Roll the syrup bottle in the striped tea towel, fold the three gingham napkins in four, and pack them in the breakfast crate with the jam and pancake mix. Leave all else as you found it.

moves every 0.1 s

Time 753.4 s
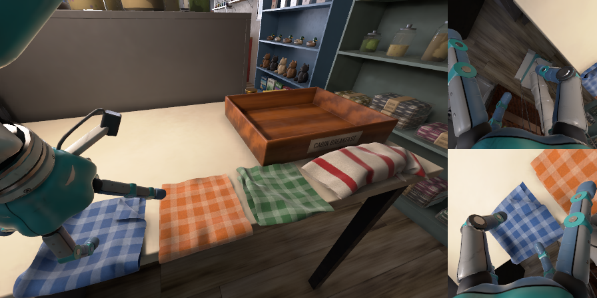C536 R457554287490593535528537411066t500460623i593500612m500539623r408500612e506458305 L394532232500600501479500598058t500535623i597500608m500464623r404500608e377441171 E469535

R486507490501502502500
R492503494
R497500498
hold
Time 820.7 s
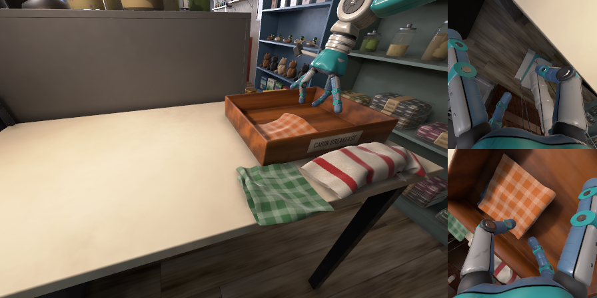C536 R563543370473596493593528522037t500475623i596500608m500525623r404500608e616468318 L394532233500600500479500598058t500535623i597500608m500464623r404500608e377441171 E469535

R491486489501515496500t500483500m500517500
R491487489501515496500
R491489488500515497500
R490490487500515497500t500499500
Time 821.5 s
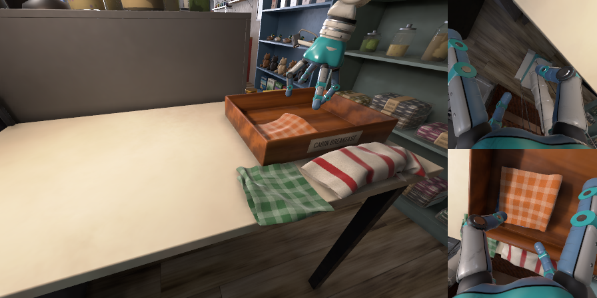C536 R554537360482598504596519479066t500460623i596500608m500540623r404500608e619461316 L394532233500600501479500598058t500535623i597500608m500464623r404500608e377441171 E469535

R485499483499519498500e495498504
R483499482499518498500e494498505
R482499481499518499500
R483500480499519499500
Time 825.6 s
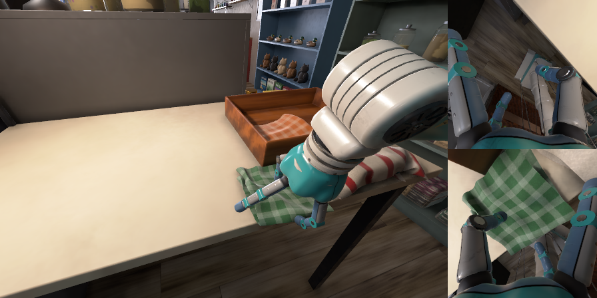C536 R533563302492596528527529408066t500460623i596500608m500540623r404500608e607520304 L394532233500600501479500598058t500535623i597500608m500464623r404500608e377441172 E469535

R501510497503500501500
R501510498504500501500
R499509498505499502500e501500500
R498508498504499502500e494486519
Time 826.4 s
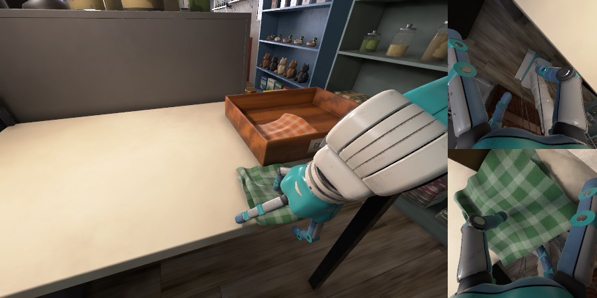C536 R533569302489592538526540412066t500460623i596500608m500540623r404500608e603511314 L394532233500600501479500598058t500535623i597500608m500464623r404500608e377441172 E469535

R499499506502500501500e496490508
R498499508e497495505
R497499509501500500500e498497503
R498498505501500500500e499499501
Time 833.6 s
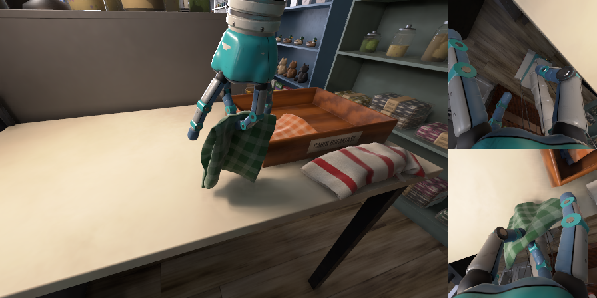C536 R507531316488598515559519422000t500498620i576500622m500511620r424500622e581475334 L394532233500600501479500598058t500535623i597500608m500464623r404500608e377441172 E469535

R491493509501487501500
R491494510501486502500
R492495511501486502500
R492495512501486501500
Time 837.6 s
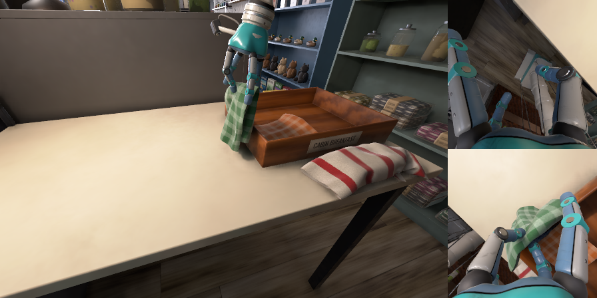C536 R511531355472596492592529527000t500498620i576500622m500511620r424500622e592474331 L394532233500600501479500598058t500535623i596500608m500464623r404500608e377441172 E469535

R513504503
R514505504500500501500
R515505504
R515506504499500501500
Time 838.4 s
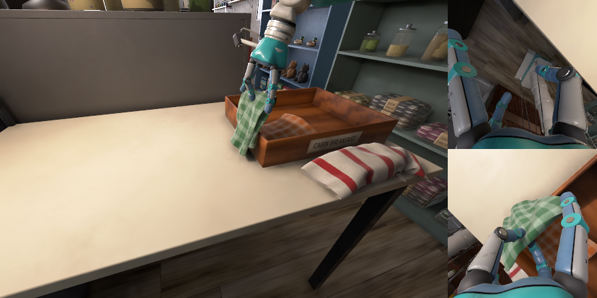C536 R522537358470595491591532527000t500498620i576500622m500511620r424500622e601475328 L394532233500600501479500598058t500535623i597500608m500464623r404500608e377441172 E469535

R516510504e509498496
R515509504500500501500e508501496
R515509503
R514508503500500501500
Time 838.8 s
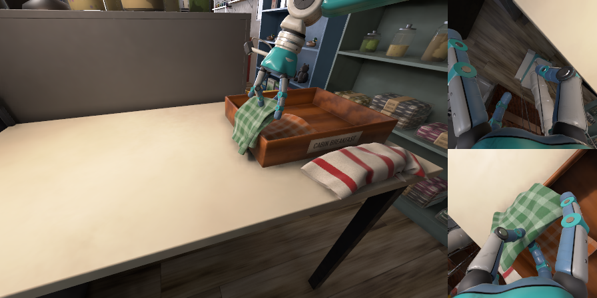C536 R529542360468594491591533527000t500498620i576500622m500511620r424500622e604475326 L394532233500600501479500598058t500535623i597500608m500464623r404500608e377441172 E469535

R513507503
R512506503500500501500
R511505503
R511504503
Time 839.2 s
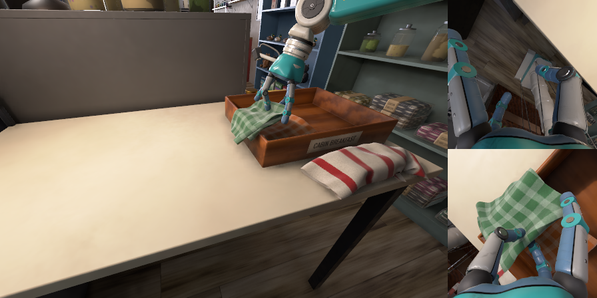C536 R534545362467594491590534527000t500498620i576500622m500511620r424500622e607476324 L394532233500600501479500598058t500535623i597500608m500464623r404500608e377441172 E469535

R510503502
R510503502
R509502502
R508501502
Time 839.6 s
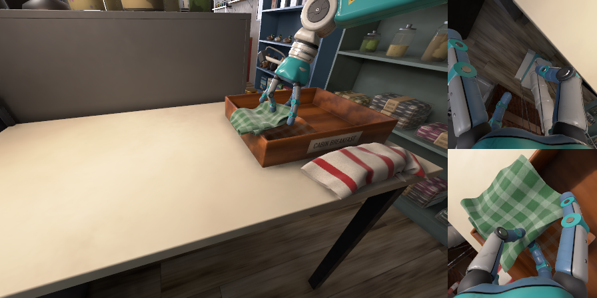C536 R537546363467594491590534527000t500498620i576500622m500511620r424500622e609476323 L394532233500600501479500598058t500535623i597500608m500464623r404500608e377441172 E469535

R507501501
R505500501
hold
hold
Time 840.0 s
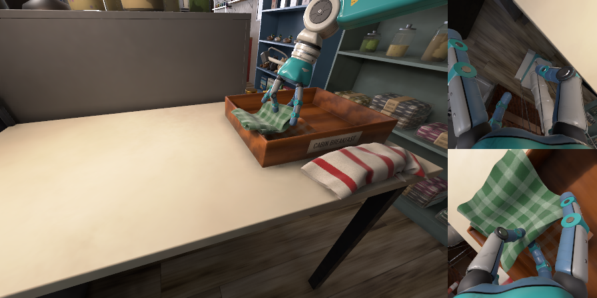C536 R539547364467594491590534527000t500498620i576500622m500511620r424500622e610476323 L394532233500600501479500598058t500535623i597500608m500464623r404500608e377441172 E469535

hold
hold
Rt500509495
hold
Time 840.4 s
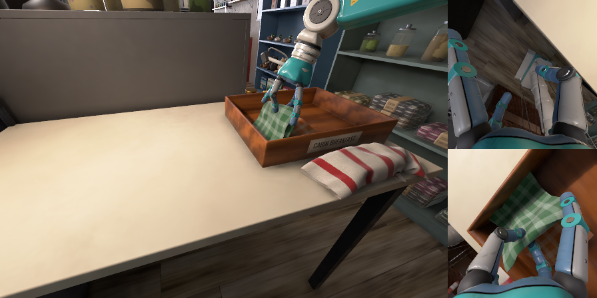C536 R539547364467594491590534527000t500498621i576500622m500512620r424500622e610476323 L394532233500600501479500598058t500535623i597500608m500464623r404500608e377441172 E469535

hold
Rm500487493
R502500499
R506502501
R511504502t500509494m500486492
R512505503500500499500
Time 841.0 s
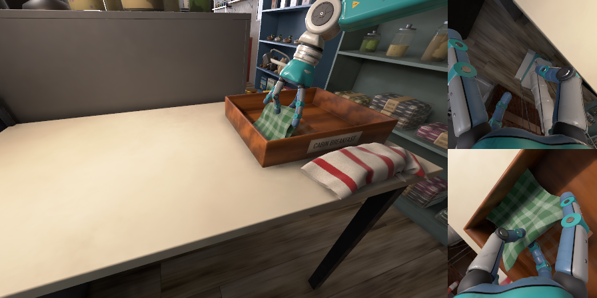C536 R541548364467594491590534527000t500498621i576500622m500512621r424500622e611476322 L394532233500600501479500598058t500535623i597500608m500464623r404500608e377441172 E469535

R511505503
R510505502
R510504502500500499500
R509504502
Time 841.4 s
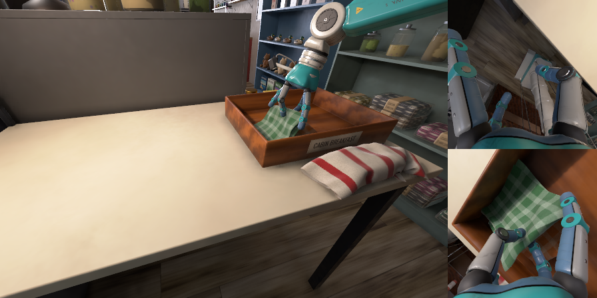C536 R546551365469594490591533527000t500498621i576500622m500512621r424500622e612477322 L394532233500600501479500598058t500535623i597500608m500464623r404500608e377441172 E469535

R509504502
R508503502
R508503503
R507503502
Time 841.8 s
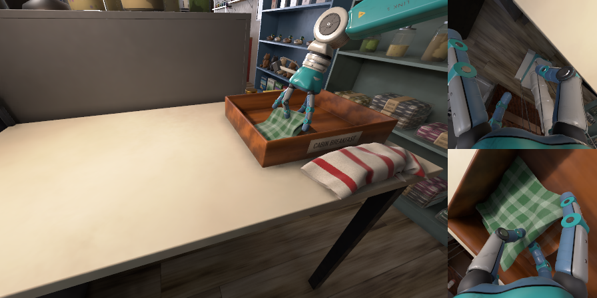C536 R549553367469595490591533527000t500498621i576500622m500512621r424500622e612478321 L394532233500600501479500598058t500535623i597500608m500464623r404500608e377441172 E469535

R506502502
R506501502
R506501501
R506500501
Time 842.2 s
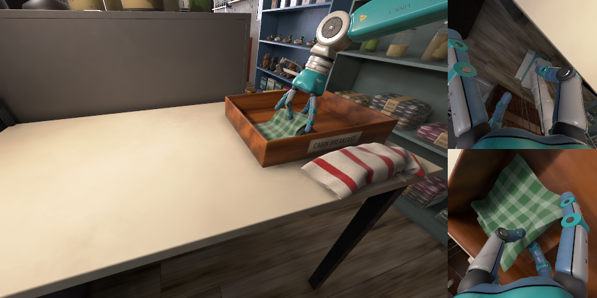C536 R552554368469595490591533527000t500498621i576500622m500512621r424500622e613478321 L394532233500600501479500598058t500535623i597500608m500464623r404500608e377441172 E469535

R505500502
R503499501
hold
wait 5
R501499500t500504497i504500498m500490495r497500498
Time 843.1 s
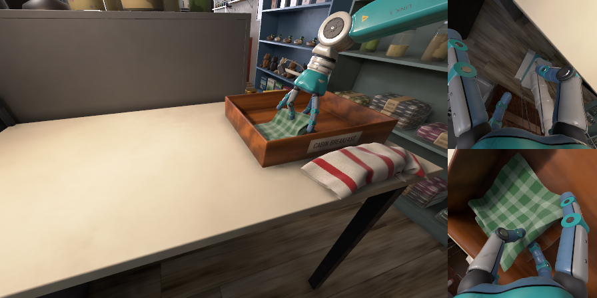C536 R553554368469595490591533527000t500498621i576500622m500512621r424500622e613478320 L394532233500600501479500598058t500535623i597500608m500464623r404500608e377441172 E469535

Rt500492500i512500493m500500499r489500494
Rt500482502m500508502r488500493
Rt500481503i514500491m500511503r485500491
Ri513500491r489500492
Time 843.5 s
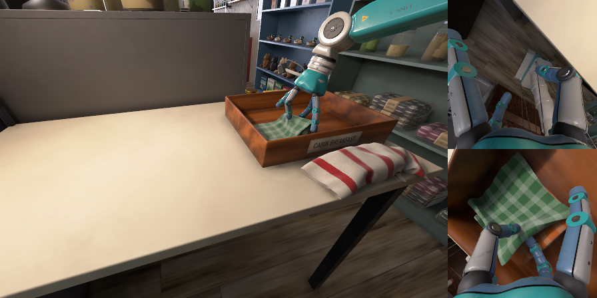C536 R553554368469595490591533527019t500484622i587500616m500516622r413500616e613478320 L394532233500600501479500598058t500535623i597500608m500464623r404500608e377441172 E469535

Ri508500494r491500493
Rt500499500i505500496
hold
R501499500
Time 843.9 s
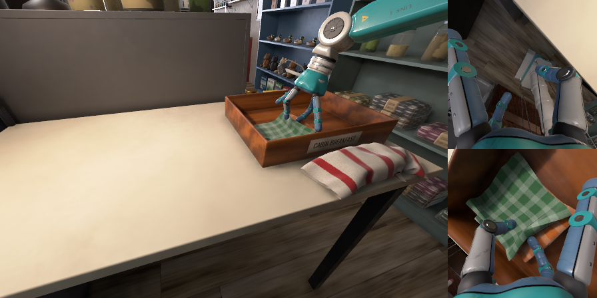C536 R553554368469595490591533527030t500478623i596500609m500522623r404500609e613478320 L394532233500600501479500598058t500535623i597500608m500464623r404500608e377441172 E469535

hold
R502498500
R502498501
R503498501501500500500
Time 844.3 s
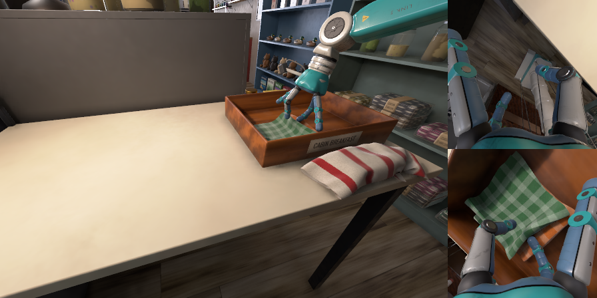C536 R554554369469595490591533527030t500478623i596500609m500522623r404500609e613478320 L394532233500600501479500598058t500535623i597500608m500464623r404500608e377441172 E469535

R504498501
R505497501500500499500
R505497501500500499500
R505497501
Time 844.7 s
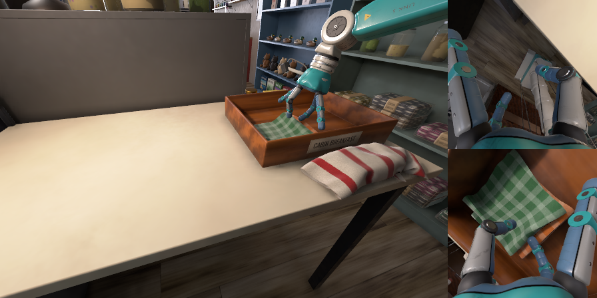C536 R556554369470595491591532527030t500478623i596500609m500522623r404500609e613478320 L394532233500600501479500598058t500535623i596500608m500464623r404500608e377441172 E469535

R506497501
R507497501500500499500
R508497502
R508495502501500499500
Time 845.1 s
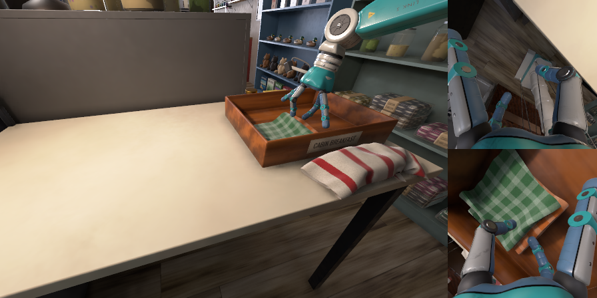C536 R559553370471595491591531527030t500478623i596500609m500522623r404500609e614477320 L394532233500600501479500598058t500535623i597500608m500464623r404500608e377441172 E469535

R507494501501500499500
R505493501500500499500
R503490501500500499500
R502487500
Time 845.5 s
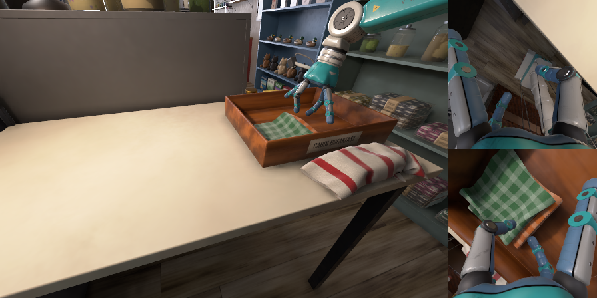C536 R561550371472596492592529527030t500478623i596500609m500522623r404500609e615475319 L394532233500600501479500598058t500535623i597500608m500464623r404500608e377441172 E469535

R502484500500500499500
R501481500500500499500
R501479500
R501485499
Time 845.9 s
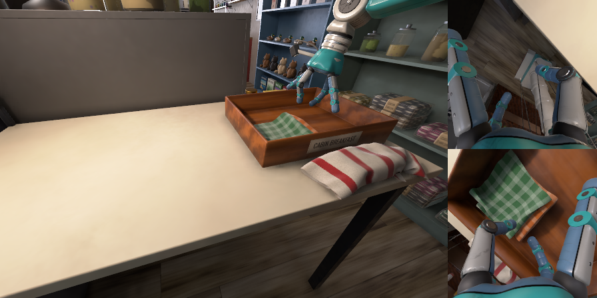C536 R561542371473596492592528527030t500478623i596500609m500522623r404500609e616471318 L394532233500600501479500598058t500535623i597500608m500464623r404500608e377441172 E469535

hold
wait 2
Rt500498500m500501500
Rt500488504i495500504m500511504r505500504
Rt500471505i487500509m500529504r513500509
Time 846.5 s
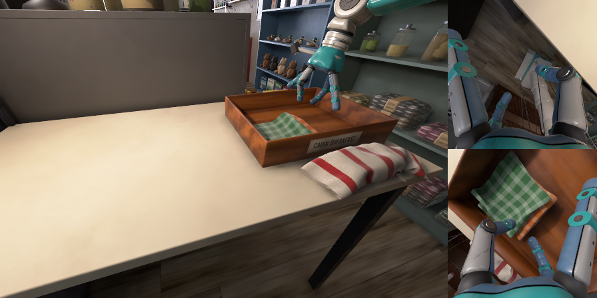C536 R561542371473596492592528527035t500476624i596500609m500524624r405500609e616471318 L394532233500600501479500598058t500535623i597500608m500464623r404500608e377441172 E469535

Rt500460502i480500513m500543501r520500513
Rt500463497i481500511m500541497r519500511
Rt500474495m500528495
hold
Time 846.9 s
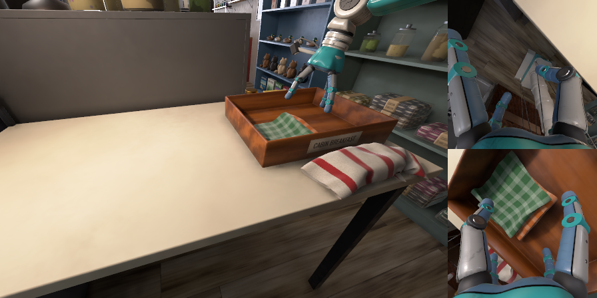C536 R561542371473596492592528527121t500433625i576500622m500567625r424500622e616471318 L394532233500600501479500598058t500535623i597500608m500464623r404500608e377441172 E469535

hold
hold
R506493492501505498500t500505499i494500500m500495499r506500500
R511488484502510496500t500505500m500495500
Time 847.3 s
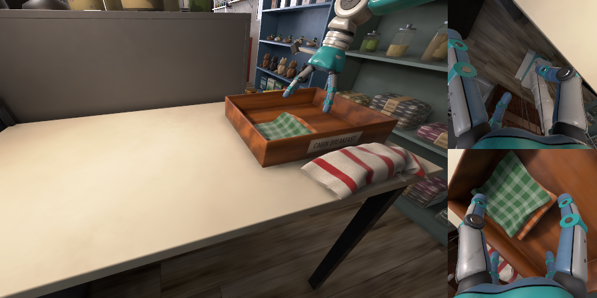C536 R562541370474596493593527525126t500428623i572500623m500571623r428500623e618469317 L394532233500600500479500598058t500535623i597500608m500464623r404500608e377441172 E469535

R513487480502512496500t500505500m500495500
R513488479502512496500t500504500i496500500m500497500r504500500
R512490481502512496500t500503501i494500502m500493502r506500502
R511491481502512496500t500501500i498500500m500499500r502500500
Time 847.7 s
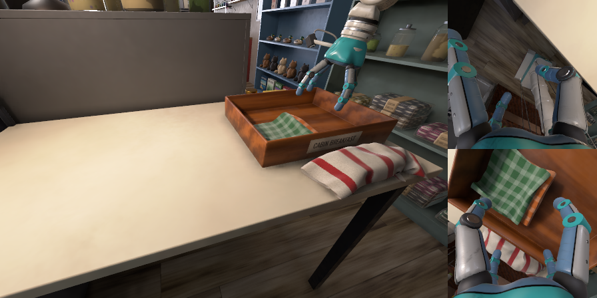C536 R567537362480598501598520509117t500435624i565500624m500565623r435500623e624461310 L394532233500600501479500598058t500535623i597500608m500464623r404500608e377441172 E469535

R512492481501511496500t500502501i494500501m500494501r507500501
R512493481501511496500t500508502i486500502m500486502r514500502
R511495482502512496500t500501500i498500500m500498500r502500500
R510497482502512496500t500498499i505500499m500505499r495500499
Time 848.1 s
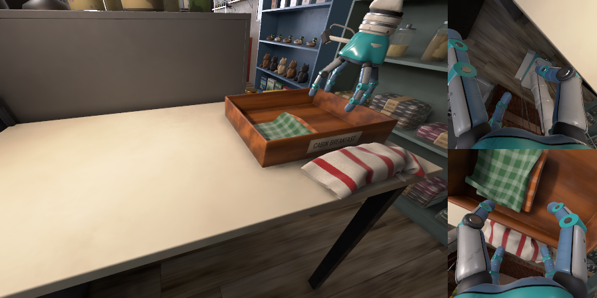C536 R572534354486599506599514492103t500440625i556500625m500555625r444500625e628453304 L394532233500600501479500598058t500535623i597500608m500464623r404500608e377441172 E469535

R510498482501510497500i509500498r491500498
R510499482500508498500
R510499482499508499500
R510500482499508499500
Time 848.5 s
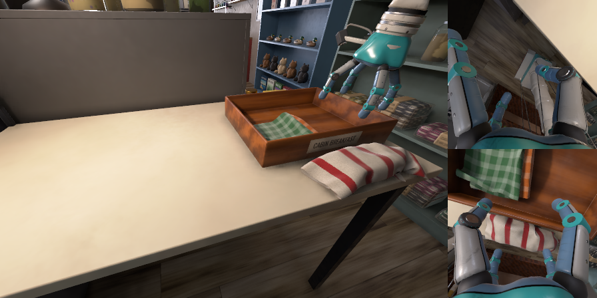C536 R577534347490599508597511478116t500435624i564500623m500564624r436500623e630448299 L394532233500600501479500598058t500535623i597500608m500464623r404500608e377441172 E469535

R510501482499508499500
R509502483499507499500
R509503483500507498500
R509504483500508498500
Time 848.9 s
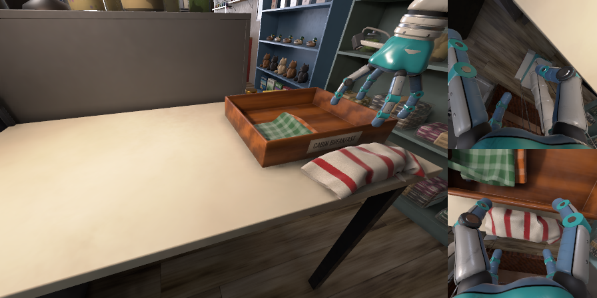C536 R581536339493599509594509467116t500435623i565500623m500564624r436500623e631443295 L394532233500600501479500598058t500535623i597500608m500464623r404500608e377441172 E469535

R509505483499508499500
R509507483499508499500
R508507483500508499500
R507508484500507498500
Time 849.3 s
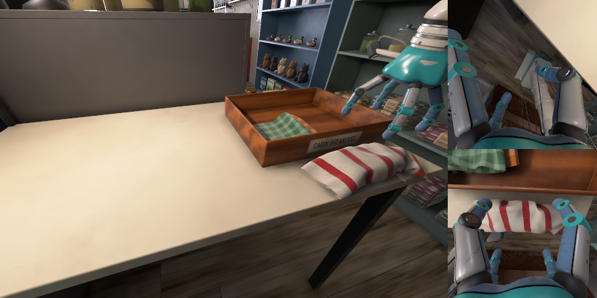C536 R584539332496600509590507456116t500435623i565500623m500564624r436500623e632440292 L394532233500600501479500598058t500535623i597500608m500464623r404500608e377441172 E469535

R504504490500504499500
R502501497
R501499500
hold
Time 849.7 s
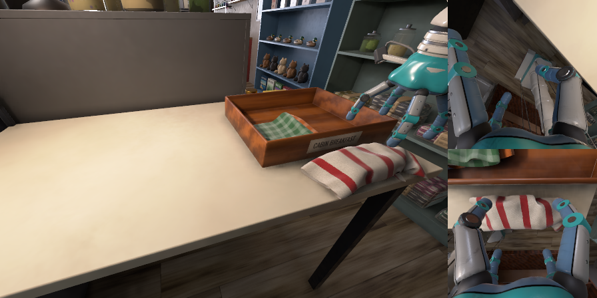C536 R586540330497600509588507453116t500435623i565500623m500564624r436500623e632440292 L394532233500600501479500598058t500535623i597500608m500464623r404500608e377441172 E469535

R500500500t500499500i502500500m500502500r498500500
R500505500
R499511500499500500500
R499514500
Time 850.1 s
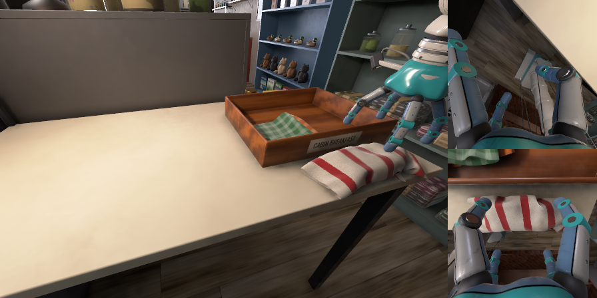C536 R585544330497600508588506453119t500434623i567500623m500566623r434500623e632442293 L394532233500600501479499598058t500535623i597500608m500464623r404500608e377441172 E469535

R499515500499500499500
R500515500
R500513500
R500508500
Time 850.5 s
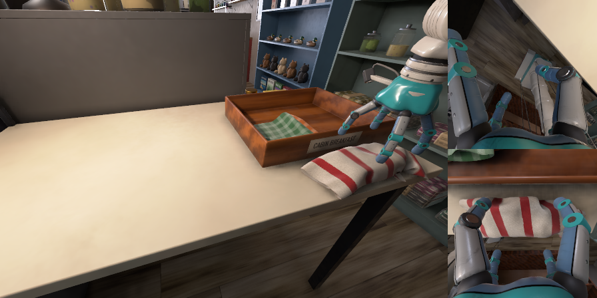C536 R585550330498600507588505453119t500434623i567500623m500566624r434500623e632447297 L394532233500600501479500598058t500535623i597500608m500464623r404500608e377441172 E469535

hold
hold
hold
R500500500
R500502500
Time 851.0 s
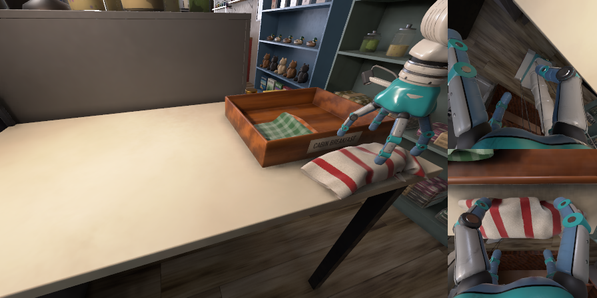C536 R585551330498600507588505453119t500434623i567500623m500566624r434500623e632448297 L394532233500600501479499598058t500535623i597500608m500464623r404500608e377441172 E469535

R500504499
R500505499
R500505500
R501505500
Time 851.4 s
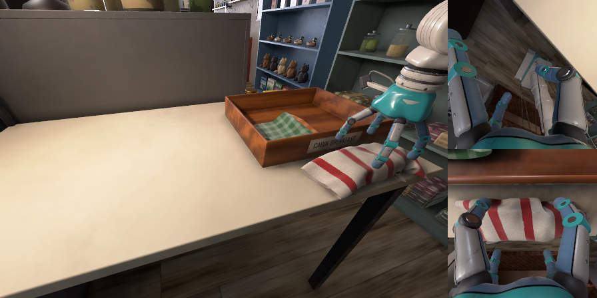C536 R585553330498600507588505453119t500434623i567500623m500566624r434500623e632450298 L394532233500600501479499598058t500535623i597500608m500464623r404500608e377441172 E469535

R501504500
R500504499
R500505499
R500505500
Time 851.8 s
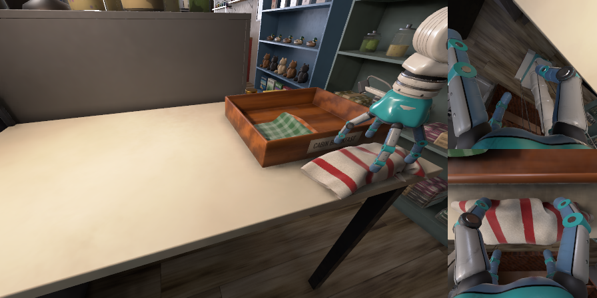C536 R585556330498600507588505453119t500434623i567500623m500566624r434500623e631452299 L394532233500600501479499598058t500535623i597500608m500464623r404500608e377441172 E469535

R500505500
R500505499
R501504499
R501504500
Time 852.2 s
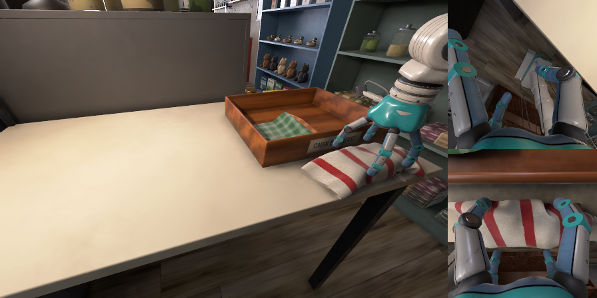C536 R585558330498600507588505453119t500434623i567500623m500566624r434500623e631454300 L394532233500600501479499598058t500535623i597500608m500464623r404500608e377441172 E469535

R501505500
R500505500
R500505499
R500504499
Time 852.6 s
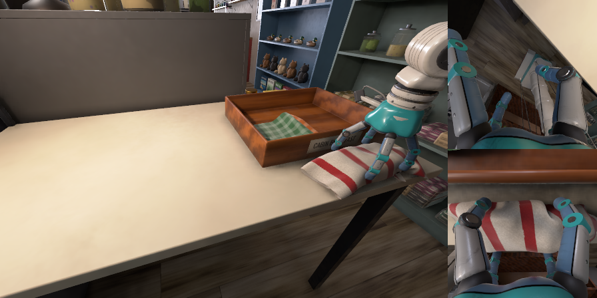C536 R585561330498600507588505453119t500434623i567500623m500566624r434500623e631456301 L394532233500600501479500598058t500535623i597500608m500464623r404500608e377441172 E469535

R500504500
R500504500
hold
R500500500
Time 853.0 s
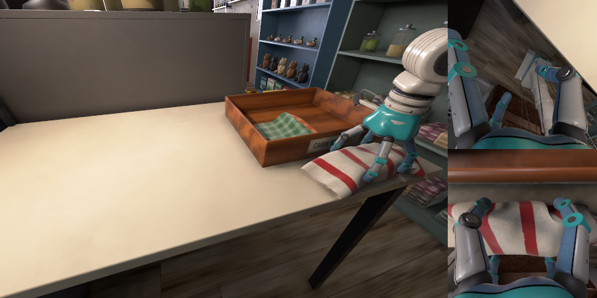C536 R585562330498600507588505453119t500434623i567500623m500566624r434500623e631457302 L394532233500600501479499598058t500535623i597500608m500464623r404500608e377441172 E469535

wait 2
Rt500505500i496500500m500497500r504500500
Rt500506500i495500500m500496500r505500500
Rr505500500
Ri496500500m500496500r505500500
Ri496500500m500496500r505500500
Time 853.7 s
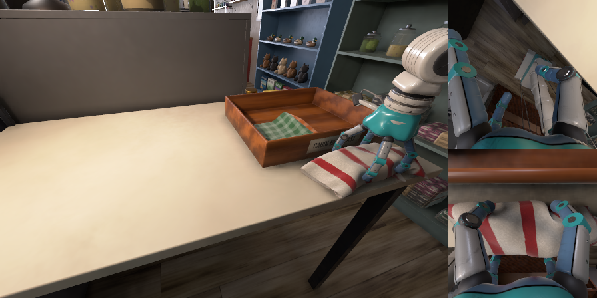C536 R585562330498600507588505453109t500440623i561500623m500562624r439500623e631458302 L394532233500600501479499598058t500535623i597500608m500464623r404500608e377441172 E469535

Rt500501500i496500500r505500500
Rt500502500i496500500m500496500r505500500
Rt500503500i495500500m500496500r505500500
Rt500503500r506500500
Rt500503500i495500500m500496500
Rt500504500i495500500m500496500r506500500
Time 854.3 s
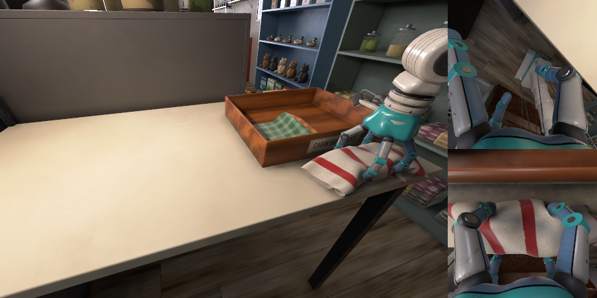C536 R585562330498600507588505453103t500442623i555500623m500558623r443500623e631458302 L394532233500600501479499598058t500535623i597500608m500464623r404500608e377441172 E469535

Rt500505500m500495500
Ri495500500r502500501
Rt500501500i495500500
Rm500494500
Ri494500500m500499500r501500500
Rt500504501i494500501m500494501r506500501
Rt500511501i485500500m500485501r515500501
